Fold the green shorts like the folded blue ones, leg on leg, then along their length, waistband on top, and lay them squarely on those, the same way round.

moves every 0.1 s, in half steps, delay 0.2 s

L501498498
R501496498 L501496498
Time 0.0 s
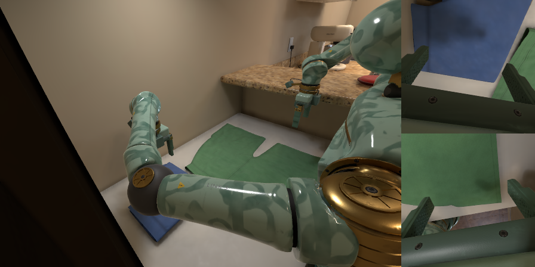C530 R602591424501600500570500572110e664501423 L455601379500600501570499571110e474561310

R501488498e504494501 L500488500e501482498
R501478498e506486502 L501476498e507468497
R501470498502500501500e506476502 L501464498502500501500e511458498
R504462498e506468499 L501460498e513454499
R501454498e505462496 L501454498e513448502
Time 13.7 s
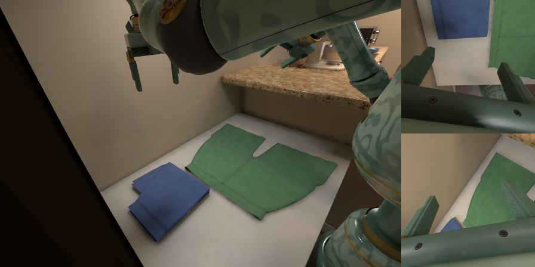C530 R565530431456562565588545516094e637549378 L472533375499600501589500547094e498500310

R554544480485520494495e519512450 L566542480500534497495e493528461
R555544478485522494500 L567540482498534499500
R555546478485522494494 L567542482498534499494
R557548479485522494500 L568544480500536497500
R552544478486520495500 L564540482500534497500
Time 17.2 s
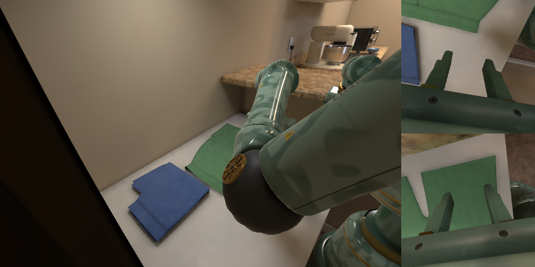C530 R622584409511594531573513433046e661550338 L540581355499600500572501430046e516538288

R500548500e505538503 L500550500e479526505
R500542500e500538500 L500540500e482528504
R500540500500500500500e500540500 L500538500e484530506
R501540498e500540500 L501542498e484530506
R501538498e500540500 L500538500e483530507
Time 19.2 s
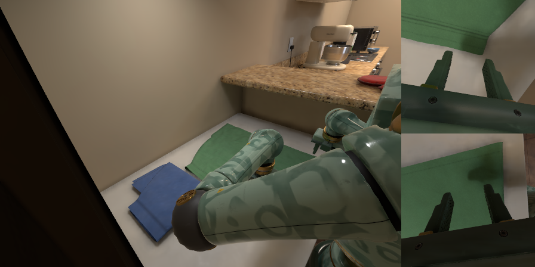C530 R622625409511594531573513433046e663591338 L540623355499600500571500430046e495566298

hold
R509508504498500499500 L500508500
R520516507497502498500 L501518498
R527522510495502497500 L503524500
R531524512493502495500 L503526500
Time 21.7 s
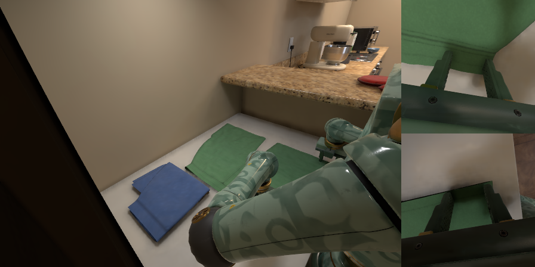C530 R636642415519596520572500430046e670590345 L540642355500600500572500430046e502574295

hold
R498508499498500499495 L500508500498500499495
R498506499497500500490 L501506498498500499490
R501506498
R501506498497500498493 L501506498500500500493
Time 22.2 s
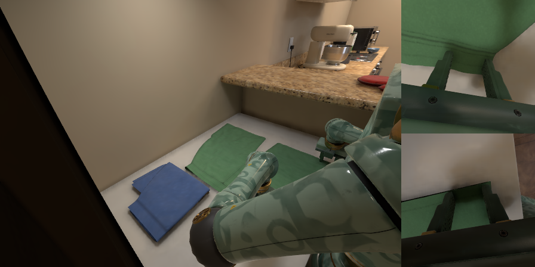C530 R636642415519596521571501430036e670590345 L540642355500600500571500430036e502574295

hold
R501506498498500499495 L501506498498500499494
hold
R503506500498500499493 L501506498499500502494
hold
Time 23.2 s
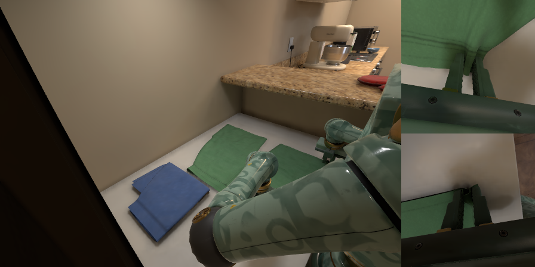C530 R636642415519596520571501430010e669590345 L540642355500600500571500430011e502574295

R502506501498500499495 L500506497497500500495
L501506498498500499495
L501506498500500500495
hold
R502506501500500500490
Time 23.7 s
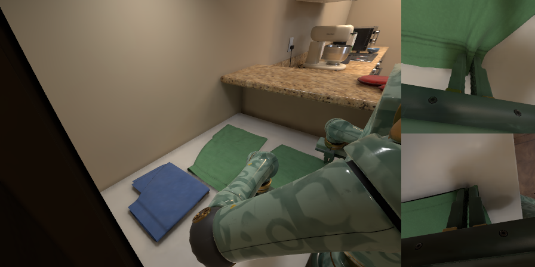C530 R636642415519596520572501430005e670590345 L540642355500600500571500430009e502574295

hold
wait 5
R502498501 L498500499
R502490501e499500502 L498492499
R502484501501502498500e497500500 L498486499
R500480500 L498484499
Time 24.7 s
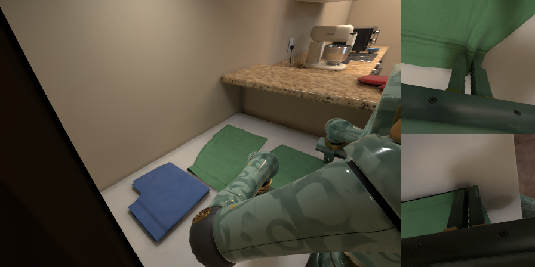C530 R636642414519596520572501430004e670590345 L540642355500600500571500430009e502574295

R497478500501500498500 L500482500
R498476503 L499480502
R498474503501500498500 L497480500
R495472504504500498500 L497480500
R490468507506498499500 L495480504
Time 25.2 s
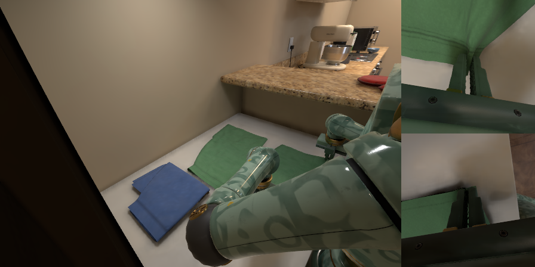C530 R636636415519596521571501430004e667591344 L540638355500600500571500430008e501573296

R486466512506498499500e483508507 L491480506
R482466519507498500500 L487480511
R477464523507498500500 L486478512
R473462525509498501500 L485478514
R470462525510498503500 L482478514
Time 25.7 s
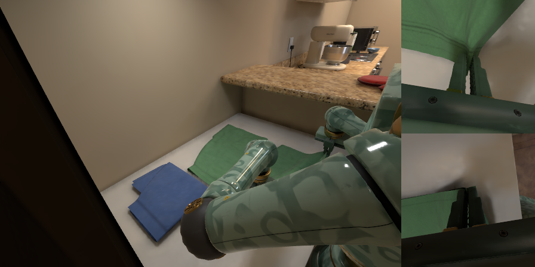C530 R633628418519595526572504431004e662593345 L538632357500600500571500430008e498570297

R471460526511496505500 L482476514
R470458528511494505500e479510527 L482474514500498500500
R466458530513494507500 L481474516
R464458533514494508500 L479474519
R462458537513494507500 L479476519
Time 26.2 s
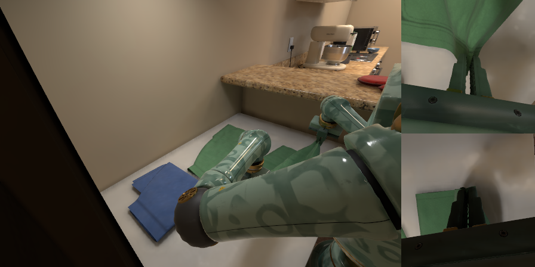C530 R625617425516592535574512434004e653596350 L534626361500600500571500430008e496566299

R462460537513494507500 L479476519
R459462537514494508500e481506540 L478478521
R459464537514494508500e487504542 L478478521
R458464541513494509500e481502543 L477478523
R458464539511494508500e480500542 L477478523
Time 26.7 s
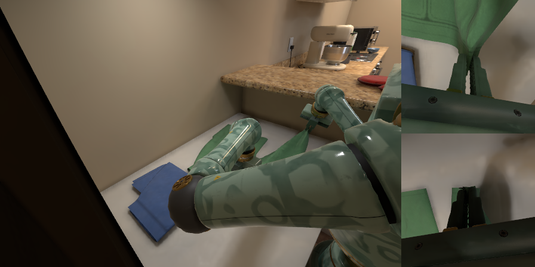C530 R613604436507588548577526441004e644598362 L527619367500600500572500430008e494560303

R474476523508494506500e489500526 L485486514
Re500500507
R503498500502500501500
hold
R500500500
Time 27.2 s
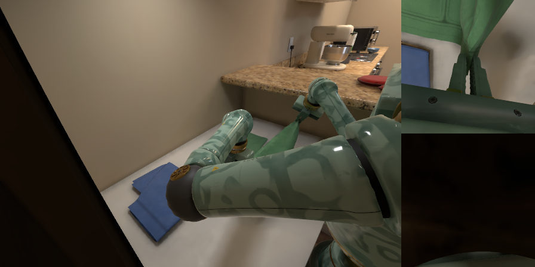C530 R607598442500584554577534446004e641599367 L524615371500600500572500430008e493558305

hold
hold
hold
hold
hold
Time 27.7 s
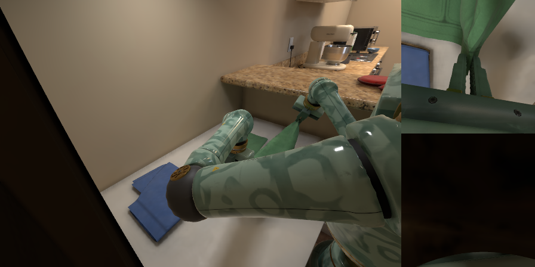C530 R607598442501584554577534446004e641598367 L524615371500600500572500430008e493558305

hold
hold
hold
hold
hold
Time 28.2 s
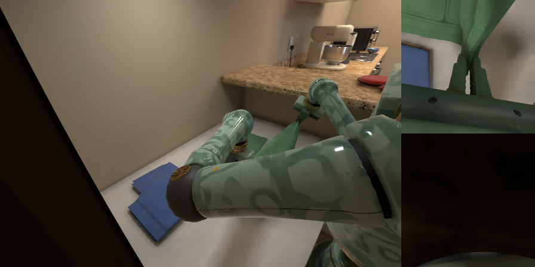C530 R607598442501584554577534446004e641598367 L524615371500600500572500430008e493558305

hold
hold
R485490514503498502500 L490494507
R470482528507496505500 L480486518
R464480533508496506500 L475484521
R464480533510496507500e495496538 L476488520
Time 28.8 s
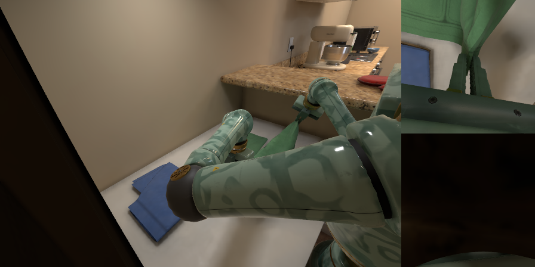C530 R605597444499584555577535447004e638598370 L522614372500600500572500430008e493557306

R466482534510494507500e500496542 L479488519
R467484536507494507500e499494539 L480488520
R466490537505494506500e497492539 L478492521
R467492540505492506500e498492540 L478496521
R467498540501492506500e495492538 L480498520
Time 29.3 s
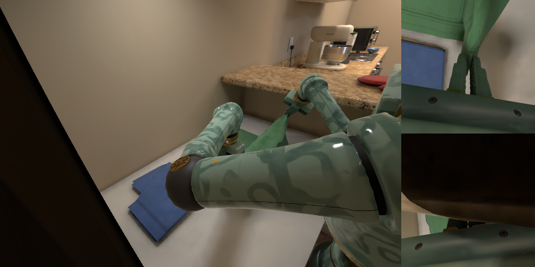C530 R595592452493578563576545453004e638597380 L516611378500600500572500430008e493555309

R469502540501494506500e492490536 L480498520
R468504541e492488536 L480500520
R468506541499494504500 L480502520
R467506540 L479500519
R467506543498494506500 L480502518
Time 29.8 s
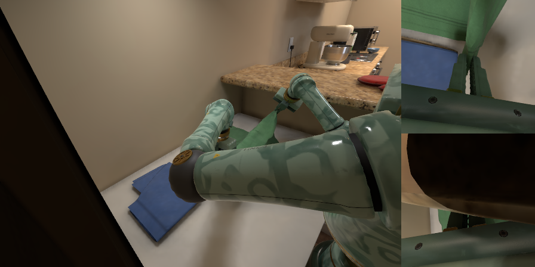C530 R586591460490575566576548457004e636595387 L511611382501600500572500430008e494554312

R467504543501494506500 L482502519
R470504538 L484504518
R483502524 L490502510
R496500512496496502500 L496500502
hold
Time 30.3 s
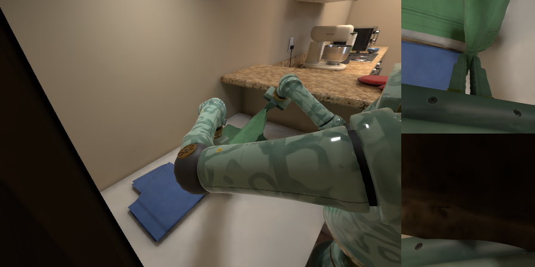C530 R576593470486572567576552460004e633592396 L505612388501600500572500430008e496554316

hold
hold
hold
hold
L502498501
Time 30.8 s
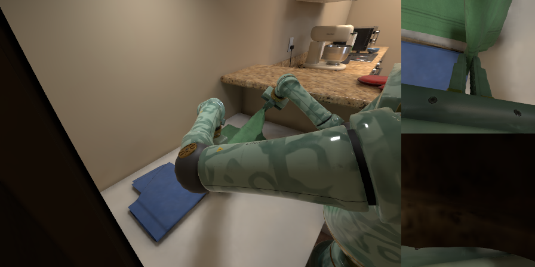C530 R576593471485573567576552461004e633592396 L505612388500600500572500430008e496554316

hold
R505496503e495508511 Le496510502
Re488518513 Le492516501
Re480522510 L500496500e486514502
Re475524507 Le486512502
Re470528508 Le483514503
R504496505e466530510 Le482516504
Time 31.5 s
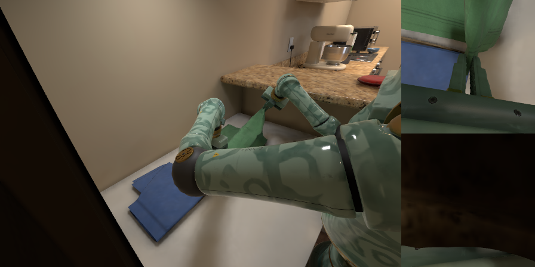C530 R576593471485573567576552461004e630597397 L505612388500600500572500430008e494557316

Re460532511 Le481518506
Re456532510 Le478518507
Re450532511 Le478518507
R503496502e447530512 L502498501e480516508
Re445528512 Le480514508
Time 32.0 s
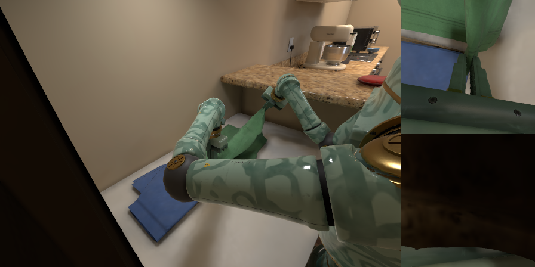C530 R576593471485572567576552461004e623604399 L505612388500600500572500430008e489561317

R502498504e441526510 Le480514508
Re439524510 Le480516508
Re440520509 Le481514509
Re445514508 Le484510508
R503500502e454510506 L502500501e488508506
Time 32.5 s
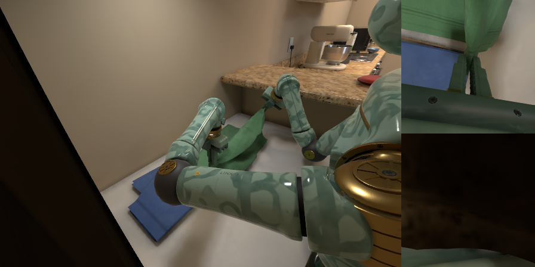C530 R576592471484572567576552461004e610613401 L505612388500600500571500430008e484566319

R503500502496498499500e459506505 Le489508505
Re468502504 L500500500
R503500502
hold
hold
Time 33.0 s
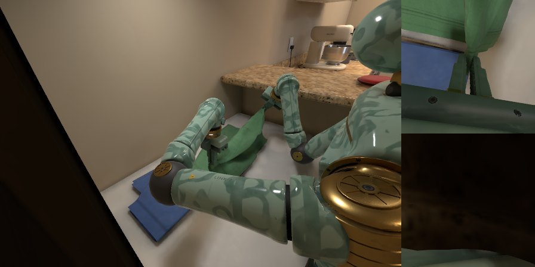C530 R576593471485573567576552461004e599617402 L505612388500600500571500430008e480568321

hold
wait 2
R499502502498498499500 L499502502
R493506503501498496500 L496502502
R487508501502498494500 L494504501
R486508502503500492500 L493504503
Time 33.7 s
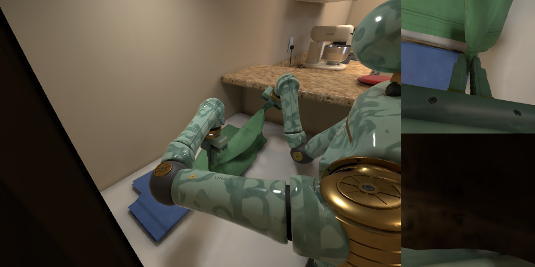C530 R576593471485573567576552461004e599617402 L505612388500600500571500430008e480568321

R485508507505500493500 L492504504
R486510510503500495500 L493506507
R482514514501502496500 L491508509498500499500
R479518519496504495500 L489510509
R477522525496502495500 L487512511498500499500
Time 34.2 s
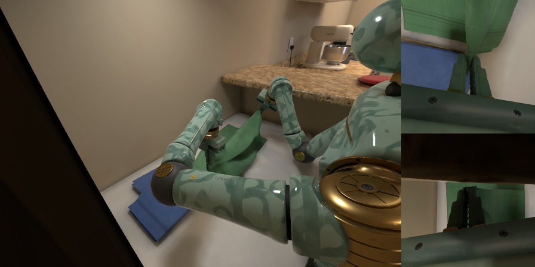C530 R571596473490572568580547462004e603617405 L503614390500600500572500430008e481570322

R475524529498502496500e506494529 L488514513
R471526531498504496500e505490531 L487514515498500499500
R468528534495504497500e501486530 L486514517
R470530532493504495500e500482527 L484514516498500499500
R471532531493504495500 L487516515498500499500
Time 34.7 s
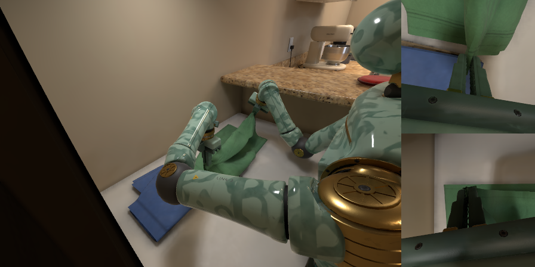C530 R565602480496575566580542458004e603615410 L499618393502600498572497430008e482572324

R471532531492504497500 L487518515497500498500
R473536530492504497500 L485520514497500498500
R472538529492504497500 L487518515498500496500
R472538529491504496500 L488518513498500496500
R474536526491504496500 L489518512497500498500
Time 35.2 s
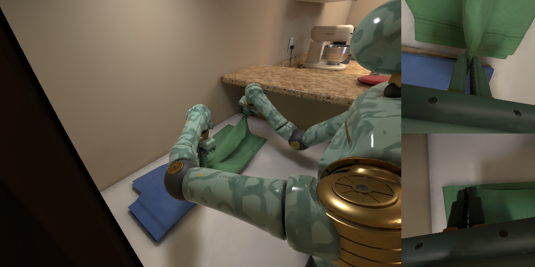C530 R557611489502580560580535451004e601609417 L495622398505600495571493430008e486574329

R478536524492504497500 L490518510497500498500
R482534522492504497500 L493518510
R483532517491504499500 L491516509498500499500
R485530514491504499500 L493516507497500498500
R486530512494504498500 L494514505
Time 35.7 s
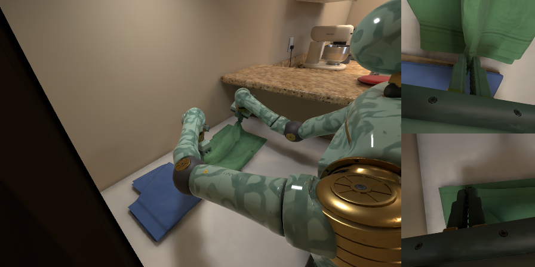C530 R549623498508585552579527444004e596600424 L492628402508599492571489431008e491576334

R489528512494502498500 L497512505498500499500
R490526510494502498500 L495512504498500499500
R491524509494502498500 L498512503498500499500
R493520507496502499500 L498510503498502499500
R496510502
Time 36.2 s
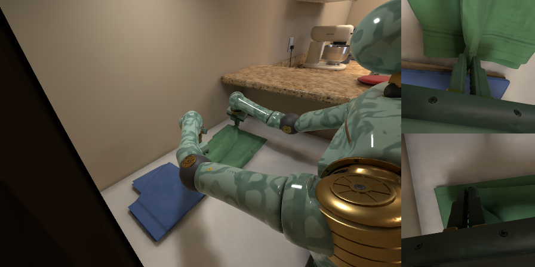C530 R546631501512588546577521440004e592592427 L491633404510599490571485431008e494577338

R500502500 L500500500500500500500
L501498498
hold
R500500500
R498508503499500502500 L497504500
